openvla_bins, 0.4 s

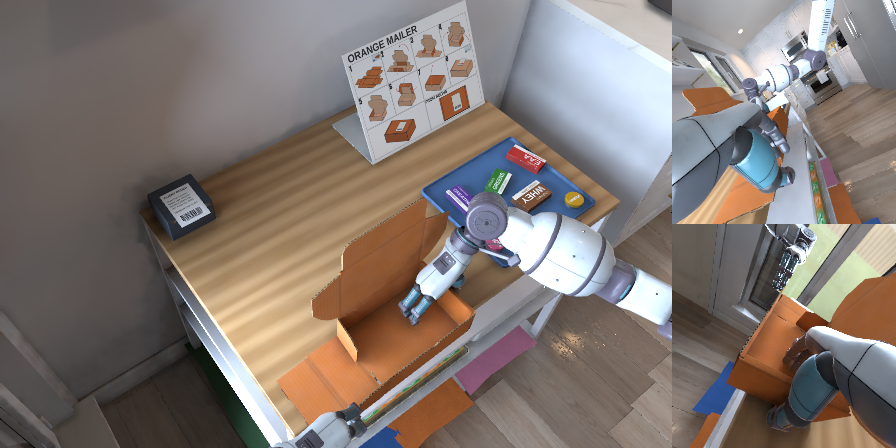R 214 180 1347, -2 60 80, -84 43 -34, 80, tips 21 9 153, 30 112 155, 6 105 154. L 20 407 1151, 34 27 90, -65 76 2, 25, tips 22 -35 153, 29 -81 154, 6 -80 154. Base. Camera 1996, 1 -61 -79

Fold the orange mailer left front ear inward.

128 128 128 128 128 128 168 128 128 128 128 125 128 128 130 128 157 110 143 121 122 133 54 128 128 128 128 128 128 128 128 128 128 128 128
